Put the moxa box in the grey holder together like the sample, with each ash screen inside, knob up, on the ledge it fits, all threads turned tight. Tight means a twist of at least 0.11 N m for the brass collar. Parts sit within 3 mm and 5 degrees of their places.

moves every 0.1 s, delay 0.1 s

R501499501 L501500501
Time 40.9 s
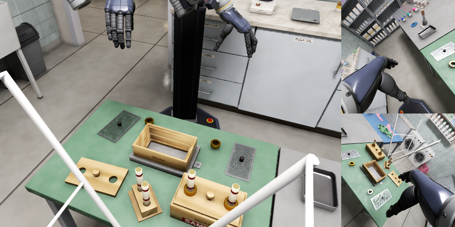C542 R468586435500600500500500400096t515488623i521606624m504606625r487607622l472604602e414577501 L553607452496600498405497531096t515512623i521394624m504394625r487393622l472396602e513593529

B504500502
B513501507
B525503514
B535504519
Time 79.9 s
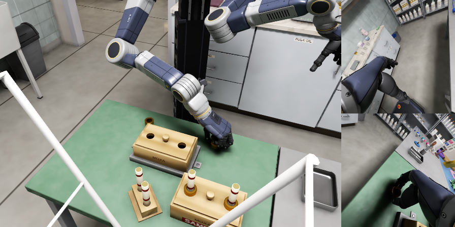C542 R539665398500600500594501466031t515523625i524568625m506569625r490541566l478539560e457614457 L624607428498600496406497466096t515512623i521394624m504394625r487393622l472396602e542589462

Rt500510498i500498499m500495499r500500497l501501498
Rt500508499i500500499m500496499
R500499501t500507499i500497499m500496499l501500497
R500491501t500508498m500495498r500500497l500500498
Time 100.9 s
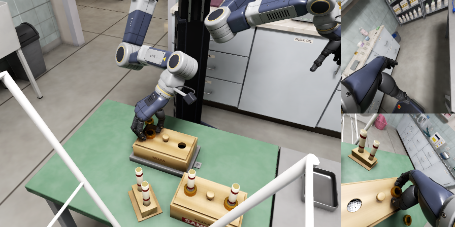C542 R484647393500600500412500453040t515519624i524574625m506574625r490541559l478540553e462621465 L625607428498600496406497466096t515512623i521394624m504394625r487393622l472396602e542589463

R500493501500470500500r500499506e484504519
R500498501500457500500l500500502e480507530
R500500502500451500500l500500502
R500499502500450500500r500500502e482504533
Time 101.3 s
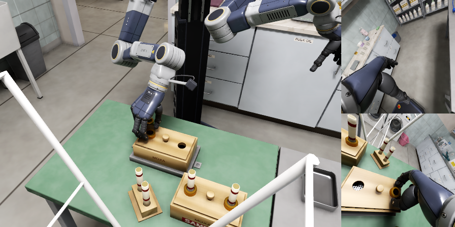C542 R484646393500600500452500412042t515518624i524575625m506575625r490540565l478539557e455624477 L624607428498600496406497466096t515512623i521394624m504394625r487393622l472396602e542589462

R501498501500450500500l501500502
R501499501500450500500r500500501
R500500501500449500500e469485505
R500500501500449499500l500500501
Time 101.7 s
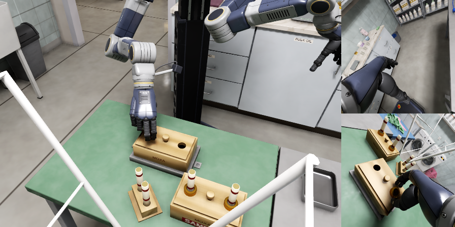C542 R484646393499600500526500403042t515518624i524575625m506575625r490540566l479539559e444620484 L624607428498600496406497466096t515512623i521394624m504394625r487393622l472396602e542589462

R499499501500450499500
R500499500500450499500
R501499500501450499500
R501498501501449499500
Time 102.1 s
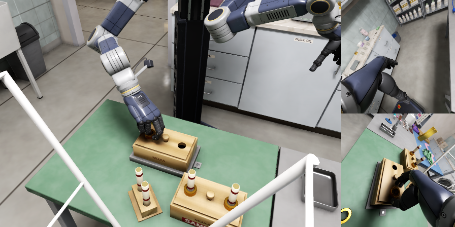C542 R484646393499600500585501447042t515518624i524575625m506575625r490540566l478539559e433609475 L624607428498600496406497466096t515512623i521394624m504394625r487393622l472396602e542589462

R501498501500449500500
R501498500500450500500
R501499501500450500500e512470453
R501499501500451500500
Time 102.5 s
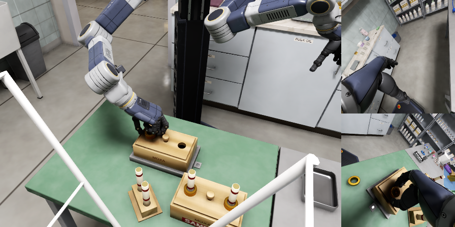C542 R484646393499600500598501521042t515518624i524575625m506575625r490540566l478539559e435598456 L624607428498600496406497466096t515512623i521394624m504394625r487393622l472396602e542589463

R501502501500462500500
R502506501500475500500t500503500i500496500m500496500
R501505501500487500500t500505500i500495500m500495500
R500502502i500495500m500495500
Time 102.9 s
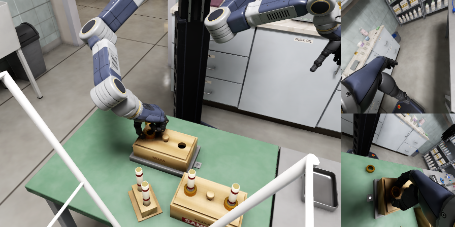C542 R484648393500600500581500558037t515520624i524572625m506572625r490540566l478539559e442592446 L624607428498600496406497466096t515512623i521394624m504394625r487393622l472396602e542589463

Rt500504500i500495500m500495500
Rt500504500i500495500m500495500
R501500501i500495500m500495500
Rt500499500i500495500m500500499
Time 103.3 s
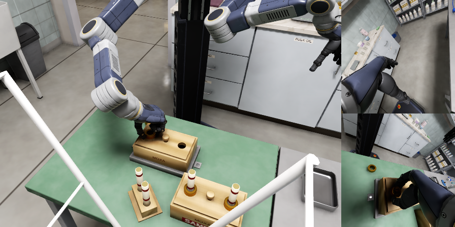C542 R484648393500600500581500559029t515523624i524567626m506568626r490540566l478539559e442592446 L624607428498600496406497466096t515512623i521394624m504394625r487393622l472396602e542589463

R501500501500507500500t500503500i499498500m500498499
R501500501500516500500t501511498i499496499m500494498r500500498l501500499
R500500501500530500500t502517496i499494498m500492498r500500497l501500497e484513523
R500500501500543500500t502515496i499494498
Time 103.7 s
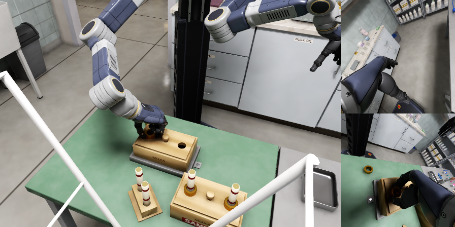C542 R484649393500600500593500537027t514524624i524566626m506566625r490540565l479539558e438596452 L624607428498600496406497466096t515512623i521394624m504394625r487393622l472396602e542589463

R500500501500549500500t502516496i499492498m500492498r500500497
R500499502499550500500t502518496i498491498m500490497r500500497l501500498
R500499502499550500500t502519495i498490497m499489496l501500498e495525544
R501500501500551500500t503520495i498489497r500500497l500500498
